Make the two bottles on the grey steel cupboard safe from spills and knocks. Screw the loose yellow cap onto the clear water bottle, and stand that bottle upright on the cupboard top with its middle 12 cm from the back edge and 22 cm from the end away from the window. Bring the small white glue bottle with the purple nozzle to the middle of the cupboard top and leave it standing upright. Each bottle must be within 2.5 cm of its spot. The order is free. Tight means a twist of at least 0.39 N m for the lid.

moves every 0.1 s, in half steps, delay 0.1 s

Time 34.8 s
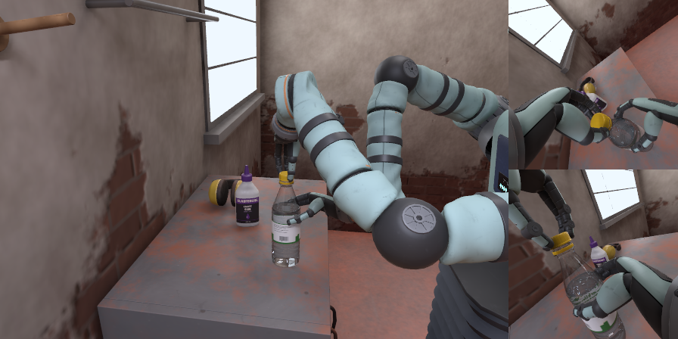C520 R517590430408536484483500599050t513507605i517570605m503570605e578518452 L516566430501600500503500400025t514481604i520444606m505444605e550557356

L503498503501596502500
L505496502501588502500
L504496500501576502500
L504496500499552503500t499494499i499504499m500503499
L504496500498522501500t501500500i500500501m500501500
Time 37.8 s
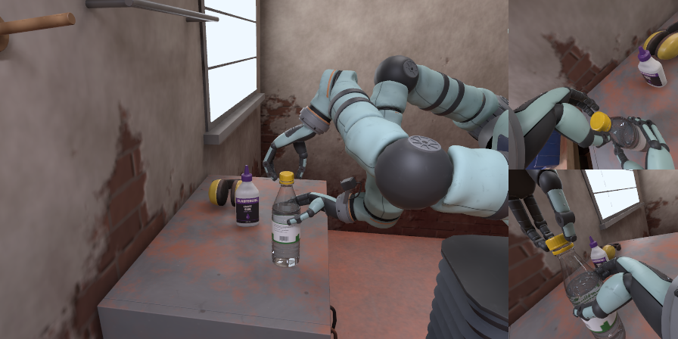C520 R517590430408536484483500599050t513507605i518570605m503570605e578518452 L516566430501600500599499515040t513487605i521434606m506435606e551534361

L503494503501424502500
L503494501501448502500
L502496499500476500500
hold
hold
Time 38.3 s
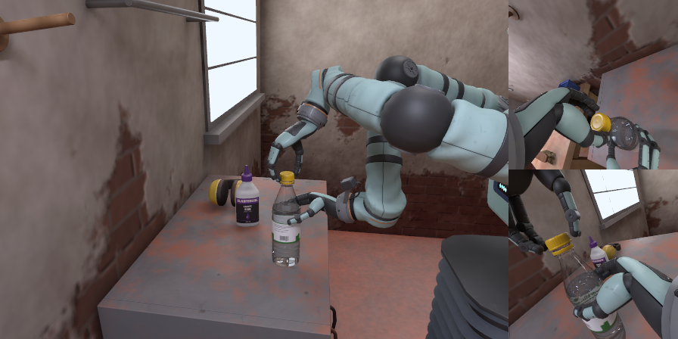C520 R517590430408536484483500599050t512507605i518570605m503570605e578518452 L516566430500600500585500553040t513487605i521434606m506435606e555525370

hold
hold
hold
L503498503
hold
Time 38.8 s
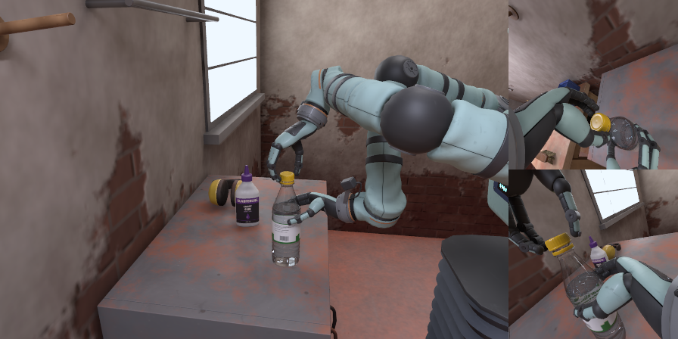C520 R517590430408536484483500599050t512507605i518570605m503570605e578518452 L516566430500600500585500553040t513487605i521434606m506435606e555525370

L503498501
L503498501
hold
Lt500499500i499501500m500501500
Rt502528495 L504498498t500495499i499503499m500503499
L503498497t500497500i500503500m500503500
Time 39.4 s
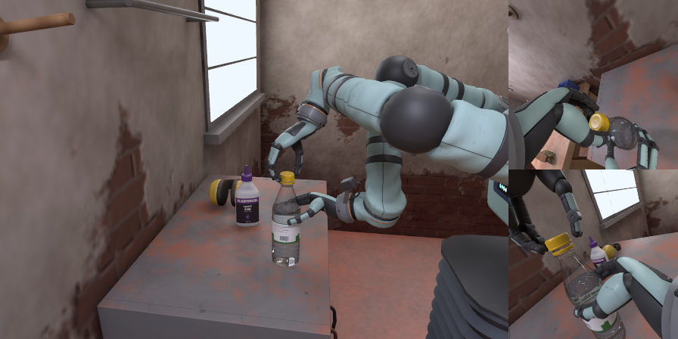C520 R517590430408536484483500599050t512507605i518570605m503570605e578518452 L516566430500600500585500553038t513486605i520435605m506436605e555525370

Lt500495500i500505500m500506500
L502498499t500496500i500504500
Lt500496500i500505500m500505500
Lt500501500i500505500m500506500
Li500505500m500501500
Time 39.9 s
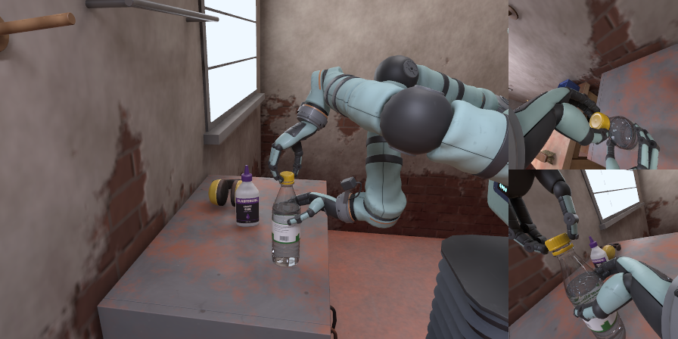C520 R517590430408536484483500599050t512507605i518570605m503570605e578518452 L516566430500600500585500553028t513482605i520442605m506442606e555525370

Rt503527495 Li500505500
Lt500496500i500501500m500503499
Lt500491498i500502499m500505498
Lt500492499
L504498500500504500500t500492499i499503499
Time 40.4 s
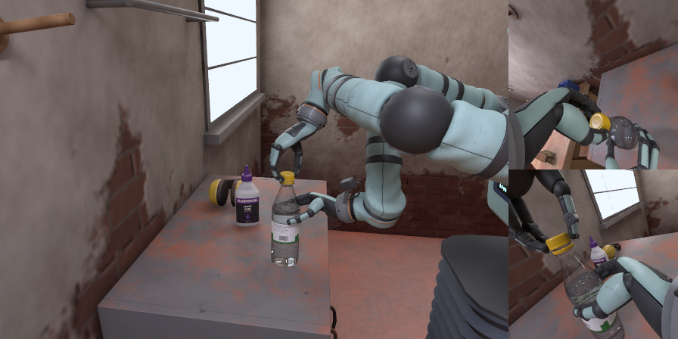C520 R517590430408536484483500599050t513507605i518570605m503570605e578518452 L516566430500600500585500553026t513482604i520443605m506443605e555525370

L503496501500526500500t500492499
L502496499500552500500
L502498499500574500500
L502498499500588500500i500504499m500505499
L502498499502592499500t499491498
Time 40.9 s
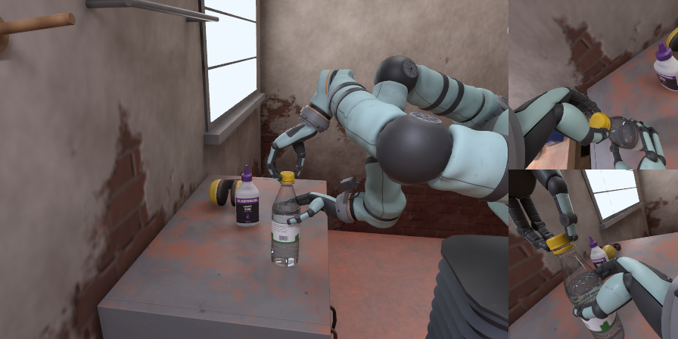C520 R517590430408536484483500599050t513507605i518570605m503570605e578518452 L516566430501600499600499502026t514481605i520443605m506443605e550537358

L502498499502594499500t499489498i500505499
L503498501501596502500i499505499m499506498
L503496501501596502500
L503496501500594500500
L503498503500592500500e501542508
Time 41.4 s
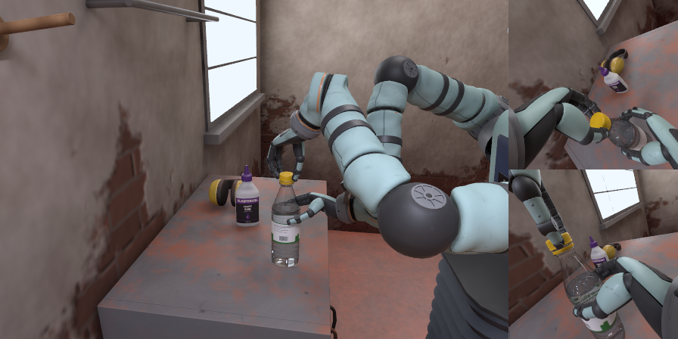C520 R517590430408536484483500599050t513507605i518570605m503570605e578518452 L516567430500600500563500423025t514481605i520443605m505443606e550553348

L503496503500580500500
L503496503500564500500
L503496503500538500500t498491498m501505498
Lt496493498i500504499
L504496500t495491498i500505499
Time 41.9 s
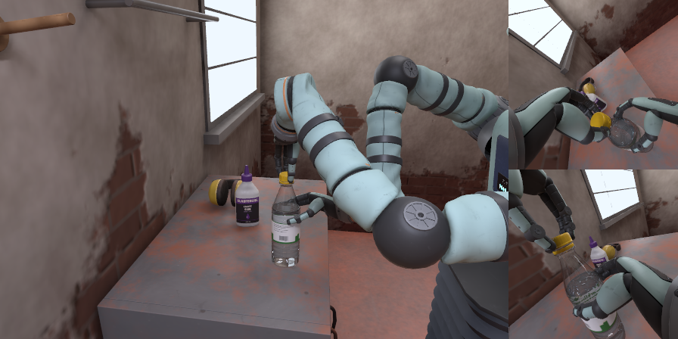C520 R517590430408536484483500599050t513507605i518570605m503570605e578518452 L516567430501600500520500402025t516481605i520443605m505444605e550557352

Lt495490497
Lt495489497m500505498
Lt494489497
Li499506498
L503494501
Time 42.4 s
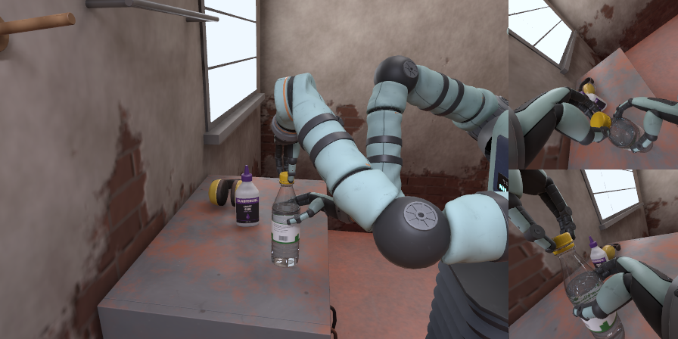C520 R517590430408536484483500599050t513507605i518570605m503570605e578518452 L516567430500600500521500402025t516481604i520443606m505444605e550557351

hold
hold
L504494500t493490498
hold
Lt496495499i500503499m500503499
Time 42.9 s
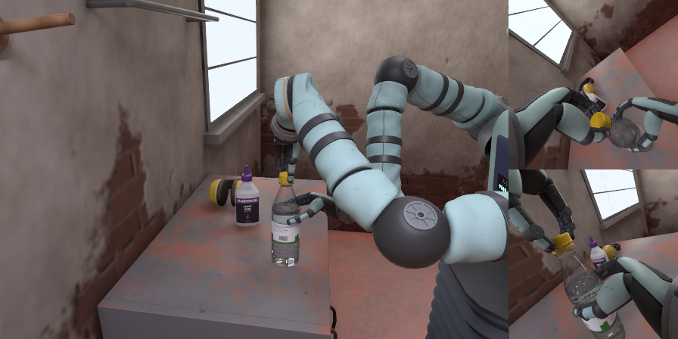C520 R517590430408536484483500599050t513507605i518570605m503570605e578518452 L516567430500600500521500402025t515481605i520443605m505444606e550557351

Lt501500500i500499500m500501500
Lt501501500m500499500
Lt500501500i500498500m500498500
Lt499502500i500498500m500497500
Lt499503500i500497500m500497500
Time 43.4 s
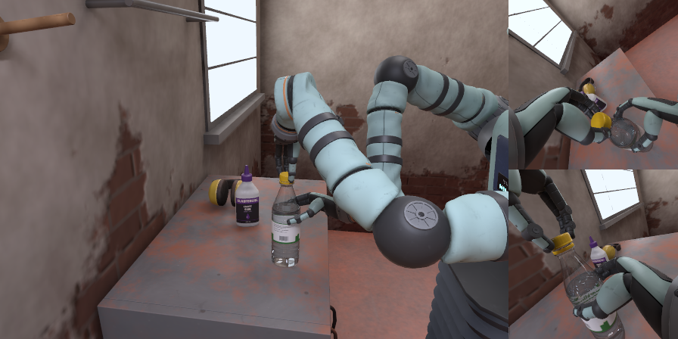C520 R517590430408536484483500599050t513507605i518570605m503570605e578518452 L516566430500600500521500402029t516483605i520441605m505441606e550557351

Lt498505499i500495500m500493499
Lt498503500i500495500
hold
Lt498500500m500499500
L504498500500494500500
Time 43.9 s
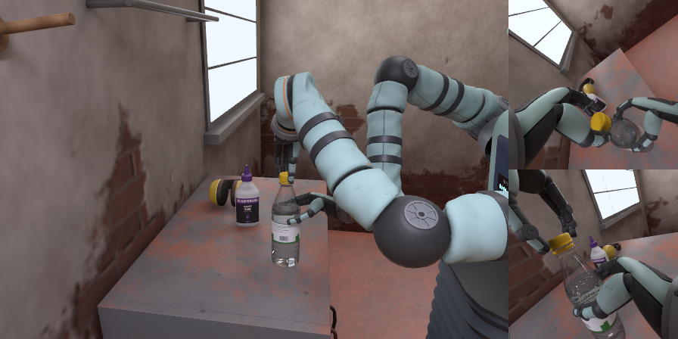C520 R517590430408536484483500599050t513507605i518570605m503570605e578518452 L516566430500600500520500402039t514487605i520435605m505435605e550557352

L504498500500480500500
L504498500500478500500
Rt501528495i499482497m501491499 L504496500501488502500
hold
hold
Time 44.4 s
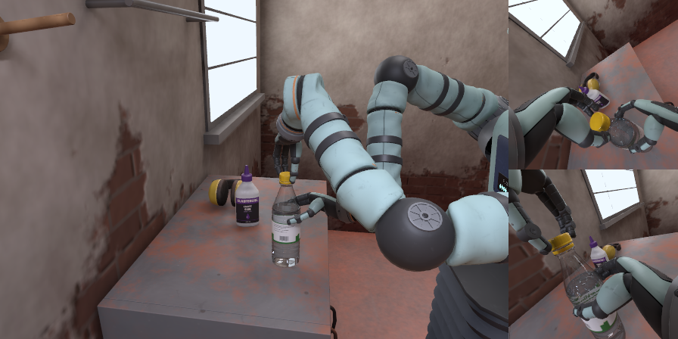C520 R517590430408536484483500599050t513507605i517570605m504570605e578518452 L516566430500600501532501405039t513486604i520435605m505435605e550557349

hold
L501500502t500498500i500501500m500501500
L498500501t500492499i500504499m500503499
Lt500495500i500505500m500505500
Lt500496500
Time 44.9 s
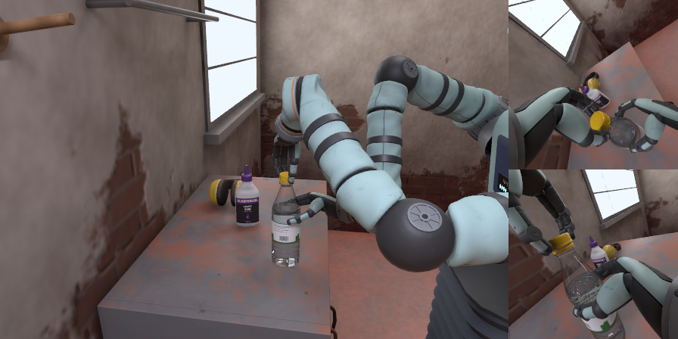C520 R517590430408536484483500599050t513507605i517570605m504570605e578518452 L515567430500600500532500405031t513482604i520438605m505437605e550557350

Lt500500501i500503501m500504501
Lt500502500i500504500m500504500
Li500505500m500505500
Li500501500m500505500
Lm500505500
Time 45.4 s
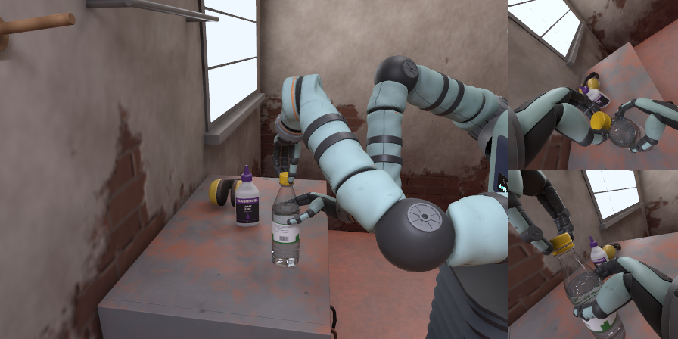C520 R517590430408536484483500598050t512507605i517570605m504570605e578518452 L516567430500600501532501405028t513484604i520442606m505444605e550557350

Lt500493499i500504499m500502499
Lt501482496i499509497m500507496
Lt501481496i499510498
Lt501481495i499510497m500509496
Lt501481495
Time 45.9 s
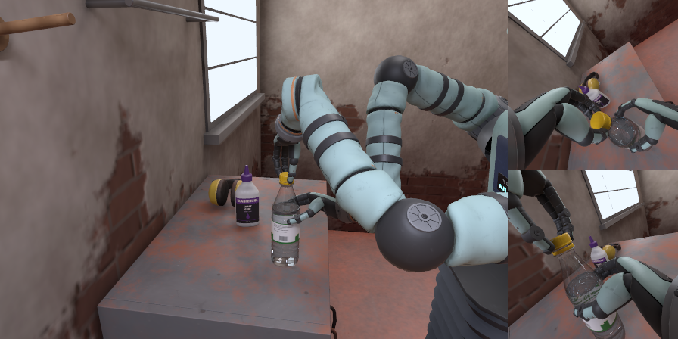C520 R517590430408536484483500599050t512507605i517570605m504570605e578518452 L515567430500600500532500405024t513481604i520443605m505445605e550557350

Li498510497
hold
hold
hold
L503496501500502500500
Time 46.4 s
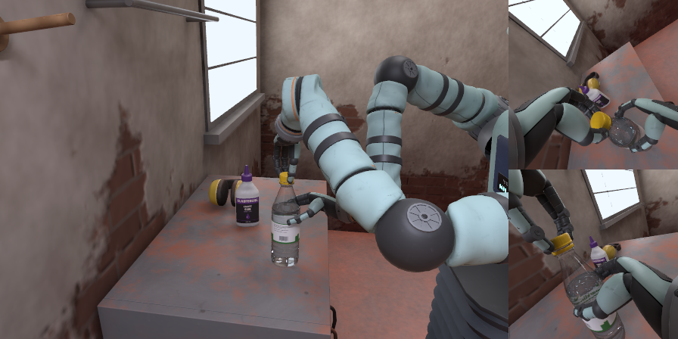C520 R517590430408536484483500599050t512507605i517570605m504570605e578518452 L515567430500600500532500405024t513481604i520444605m505445605e550557350

Rt503527495 L503496501500514500500
L503496501500528500500
L503496501500538500500t501479494i499511497m500509497
L503496503500544500500t500481494i499511497m500508497
L503496503500542500500t499479494i499512497m500508497
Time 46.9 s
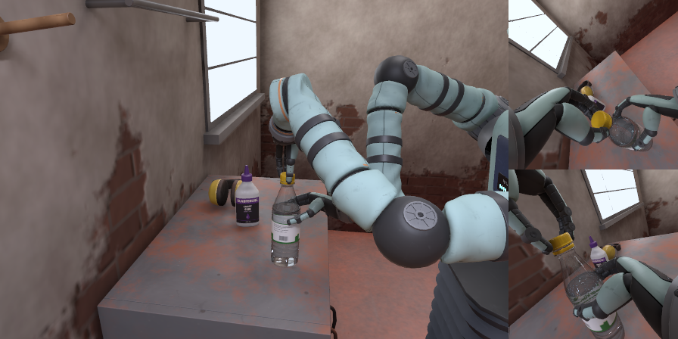C520 R517590430408536484483500599050t513507605i517570605m504570605e578518452 L515567430500600500505500400024t516480604i520443605m505446604e550557353

L504496500500534500500t497477493i498514496m500509497
L504498500500520500500t496475491i498516495m500510496
Lt495474490i498517494
hold
Lt494474490
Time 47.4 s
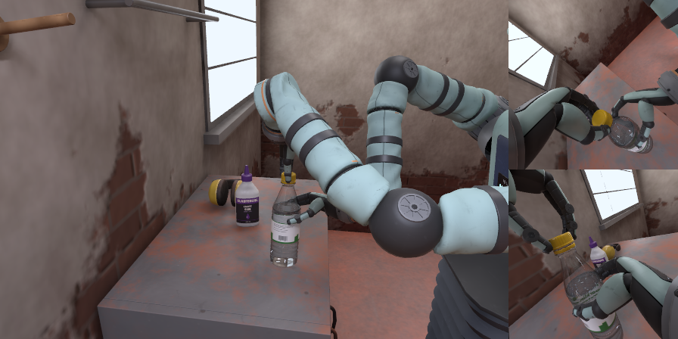C520 R517590430408536485483500599050t514507605i517569605m504569605e578518452 L516567430500600501489501401023t518479604i520442605m505446605e550556356

L503498501498504501500
L503498501498512501500
L503498501500520500500t493475490
L504498500500526500500
L504498500498526501500t492475491
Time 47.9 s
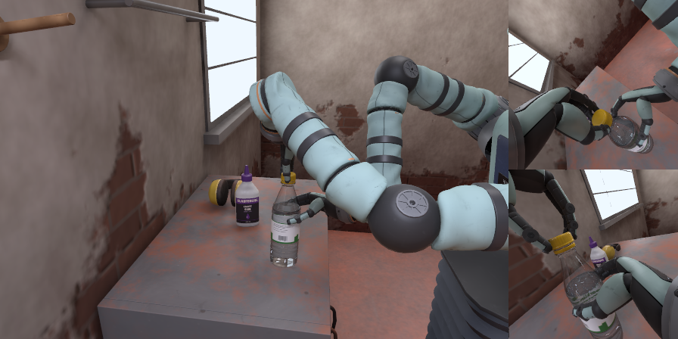C520 R517590430408536485484500599050t514506605i517569605m504569605e578518452 L515567430500600501477501403022t518479604i520442605m504447605e550555359

L503498501498516501500
L503498501500506500500t490475490
hold
L504498498
L504498498500504500500
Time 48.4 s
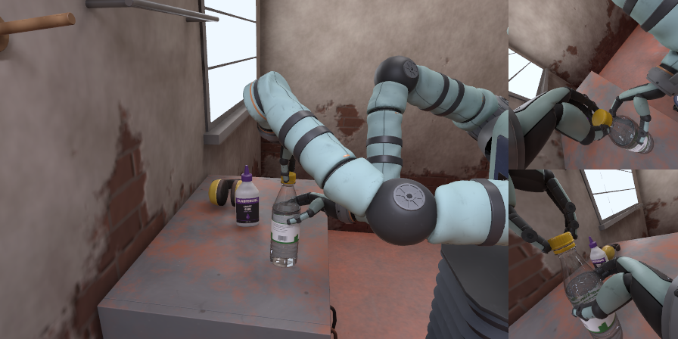C520 R517590430408536485484500599050t514506605i517569605m504569605e578518452 L515567430500600500471500404022t518479604i520441605m504447604e550554360

L504498500500512500500t489475490
Rt500529495i500484498 L504498500498520501500
L504498500498516501500
Lt490476490
Lt500479492i498521493m500508498
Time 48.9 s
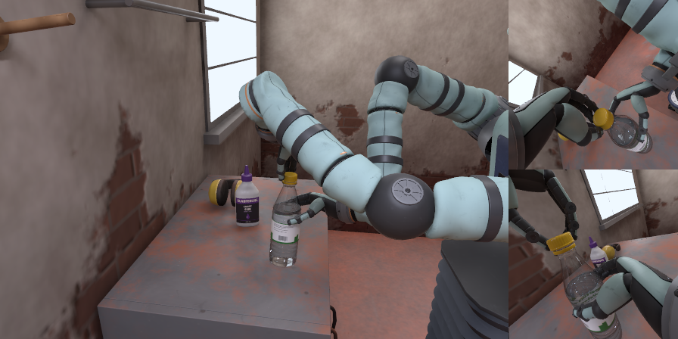C520 R517590430408536484483500599050t512506605i518569605m505569605e578518452 L516567430500600500462500407004t504466599i520445604m505454601e550553362

L502496499t511485495i498516496m500506498
Rt505529496i498485498 Li498513496m500507497
Lt509490497m499508496
Rt507530495 Lt507498501i500504499m499502499
Lt504514504i501491501m500491501
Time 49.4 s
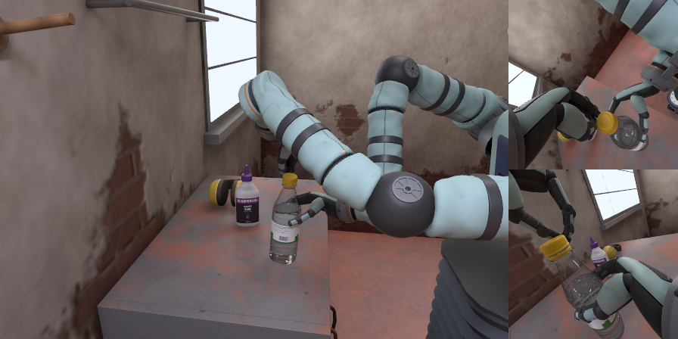C520 R517590430408535484483499598050t509506604i519568605m505569605e578518452 L516566430500600500462500408000t507460599i519453604m505453603e550553363

Rt508530495m498492498 Lt502524505i501487501m500484502
Lt503527505i501486501m500487502
Rt510530495 Lt505528504i500488501m500489501
Lt508526503
Rt512531496 Lt509524501i500497500
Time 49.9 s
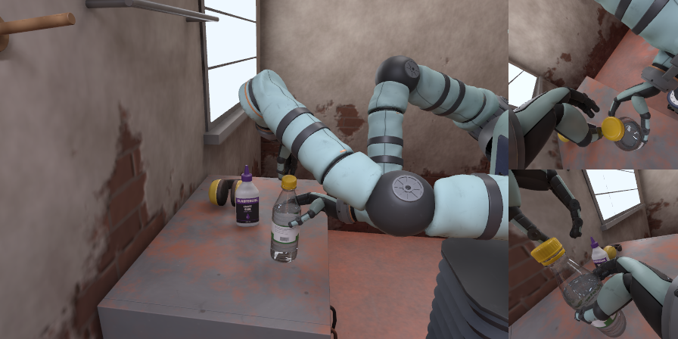C520 R517590429408536484482499598051t508504604i519566605m505569605e578518452 L516566430500600500461500408031t508480603i520436605m505436605e550552363

Lt510521500
Rt514532495 Lt509516499
Lt503501500
Rt503528495i499483498m500491499 Lt497490501
Lt495487501
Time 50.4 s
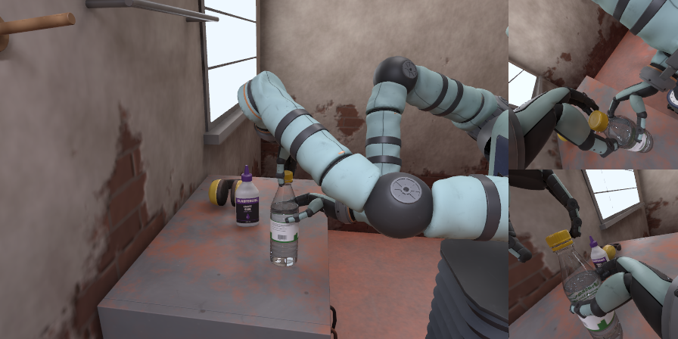C520 R517591430408536484483500598050t520508605i516570605m503570605e578518452 L515567430500600500462500408049t516497604i520435605m505435605e550553362

Rt498527495i500482497
R503494501500500500500
Rt498527495m502490498
L503498501500498500500t500499500
L504496500500486500500
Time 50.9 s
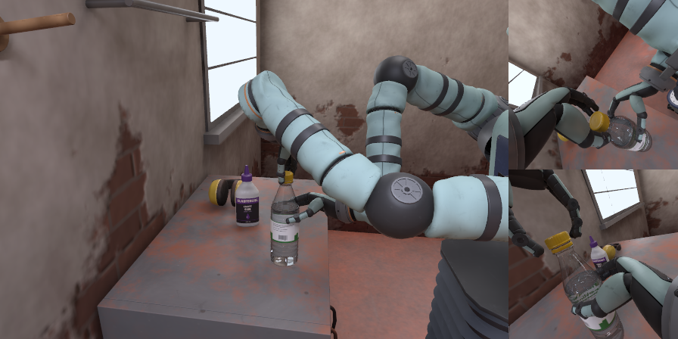C520 R517591430408536484483500598050t515508605i516570605m503570605e578518452 L515567430500600500462500407040t513487604i520435605m505435605e550553362

L506494498500474500500
L506496498500464500500
L504496500500456500500
L503496501500444500500e501518471
Rt500527495 L503498501500438500500
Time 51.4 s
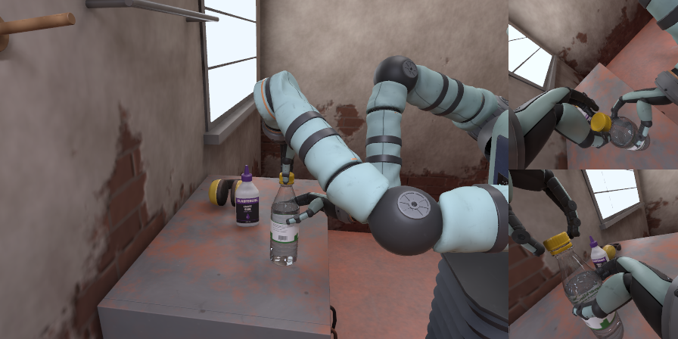C520 R517590430408536484483500598050t514508605i516570605m503570605e578518452 L516566430500600500500500400039t513487604i520435605m505435605e550556354

L504498500500442500500
L504496500502454499500
L504496500502474499500
L503498501500492500500
Lt500499500
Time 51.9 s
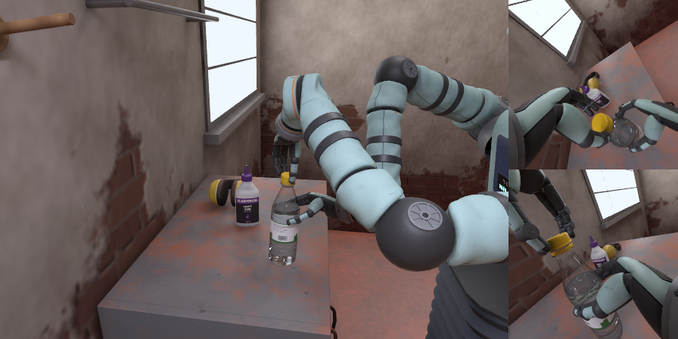C520 R517590430408536484483500598050t513508605i516570605m503571605e578518452 L516566430500600500534500406039t513487604i520435605m505435605e550556349

hold
L504496500t500499500i500502500m500502500
L507496497t500495500
L510496494t501488498i500505499m500505499
Lt501481496i499508499m500508498
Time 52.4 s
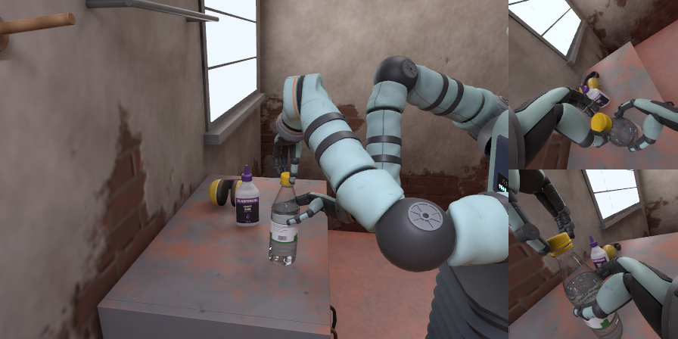C520 R517590430408536484483500598050t513508605i516570605m503571605e578518452 L516566429500600500534500406033t513483604i520437605m505438605e550556348

L504498498t500502500i500499500m500499500
Li500497501m500497501
Lt501494499i500503500m500503500
Lt502480495i499510498m500510498
Lt503471490i499515496m500514495
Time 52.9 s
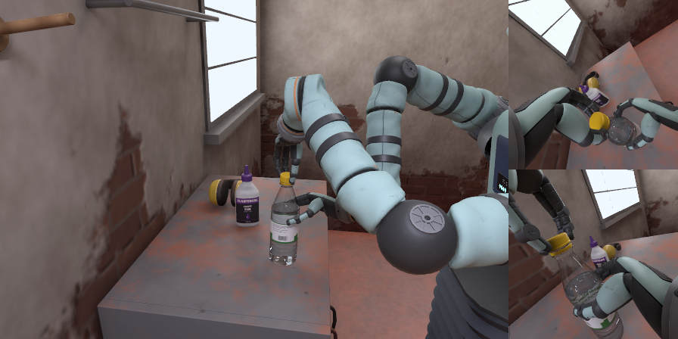C520 R517591430408536484483500599050t513508605i516570605m503570605e578518452 L516567429500600500533500406026t513479604i520441605m505440605e550557348

hold
Rt500527495i501483498 Lt503474490i498513496m499514495
Li498513497
hold
hold
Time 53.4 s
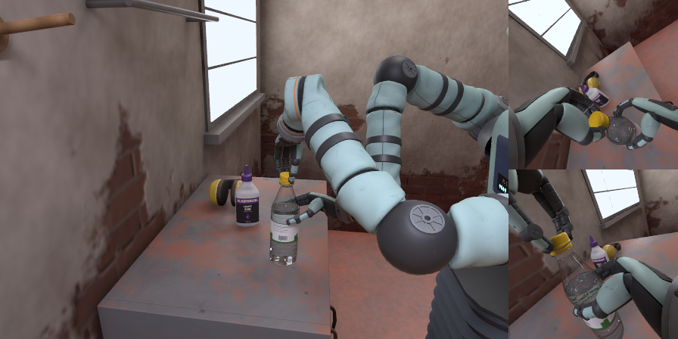C520 R517591430408536484483501598050t513508605i517570605m503571605e578518453 L516567429500600500533500406024t513478604i520442605m504442604e550557348

hold
hold
L503496501500502500500
L503496501500512500500
L505496502500526500500
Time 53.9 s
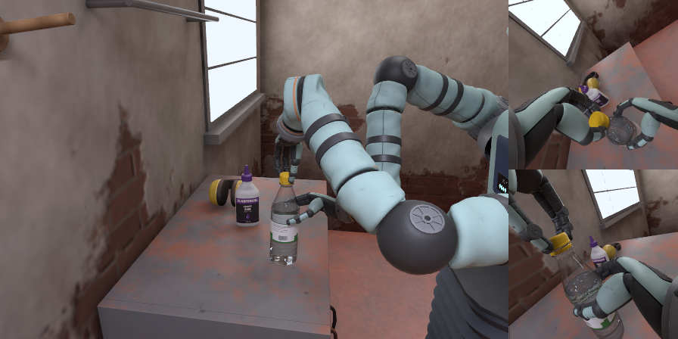C520 R517591430408536484483501598050t513508605i517570605m503571605e578518453 L516567429500600500529500404023t513478604i520442605m504442604e550557348

L505496502500538500500
L503496503500546500500
L503496501498542501500t499473490m501511496
L505496502499534503500
L504496500501520502500t494474490
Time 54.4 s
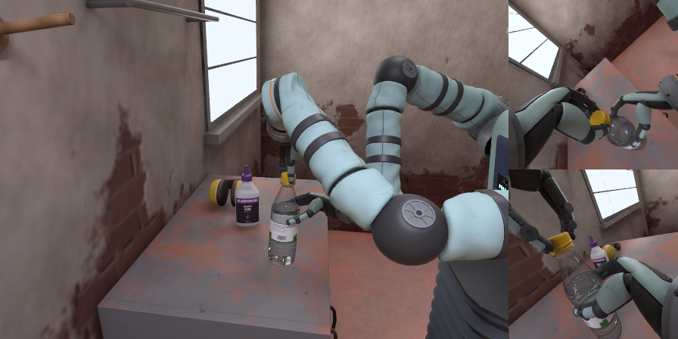C520 R517591430408536484483501599050t513508605i517570605m503571605e578518452 L516567429500600500493500400022t520477604i520441605m504444604e550556353

L504496500
R504496500 Lt491474490m501509497
hold
Lt489474490
Rt499527496 L503496501497512499500
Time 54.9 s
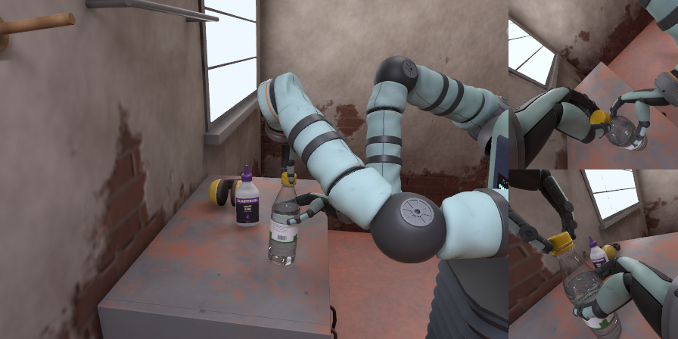C520 R517591430408536485484500599050t513508605i517570605m503571605e578518452 L516567429500600501491501400023t520477604i520441605m505444604e550556354

L503496501498522501500
L505496502500526500500t488474489i499514496
L505496502500526500500
L504496500500518500500
Lt486474489
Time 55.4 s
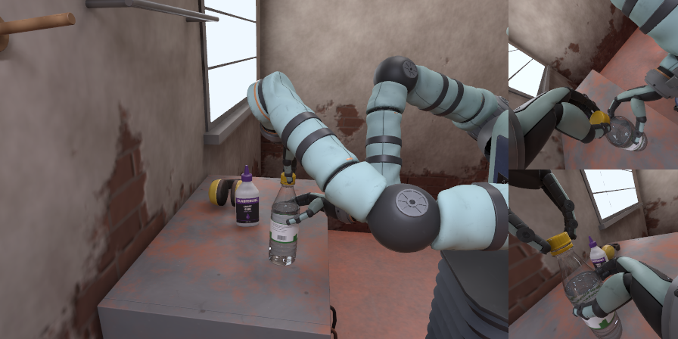C520 R517591430408536485484500599050t513507605i517570605m503570605e578518452 L516567429500600500473500404022t520477604i519441605m505443605e550555358

Rt498527495
hold
hold
L503496501500508500500
L503496501500514500500
